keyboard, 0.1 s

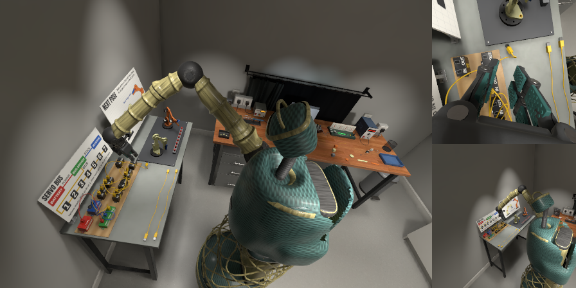R -356 967 810, 18 94 30, 85 1 -53, 29. Base. Camera 1140, 10 70 71, 99 -15 0

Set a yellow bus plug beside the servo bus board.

> d10 f12 w11 i4 q7 l1
